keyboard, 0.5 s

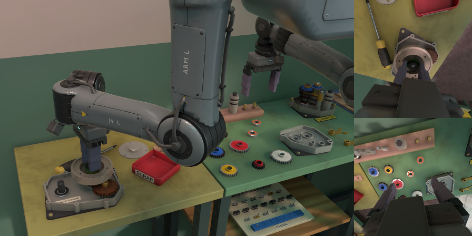R 292 526 1129, 0 100 0, 91 0 41, 94. L -183 592 795, 0 100 0, 55 0 -83, 32. Base. Camera 682, 3 50 87, 100 -5 0

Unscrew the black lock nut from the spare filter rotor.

L> e57 x1
